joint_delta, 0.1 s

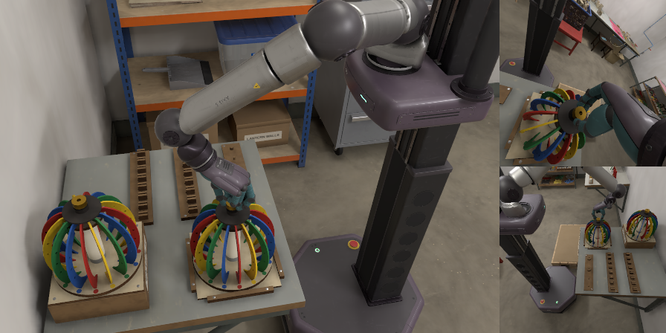R joints -42 73 -42 72 -122 -90 6, 481 197 214, 2 1 -100, -95 31 -1, 21, tips 15 28 124, 23 64 125, 6 63 125, -10 43 56, -22 42 51. Torso joints 915. Base. Camera 593 923 991, -15 -72 -67, -98 19 1

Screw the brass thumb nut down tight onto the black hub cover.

R502500501502505502507485t502516496i498490497m500495498r500500500l500500500
